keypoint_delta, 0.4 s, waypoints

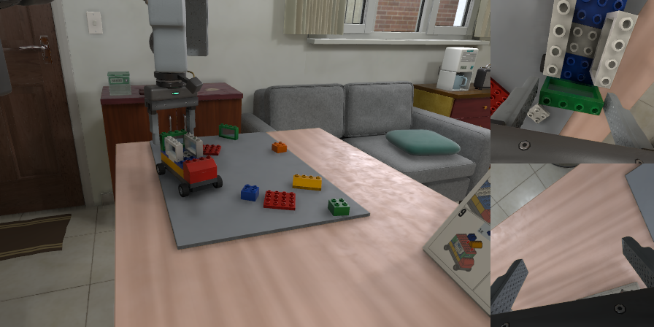R -48 22 302, 0 100 0, 2 0 100, 110. L -163 259 787, 0 100 0, -83 0 -56, 76. Base. Camera 1184, 1 38 92, 100 -2 0

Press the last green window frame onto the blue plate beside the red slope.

R500501500 L506462513505500492494500507 B500500500
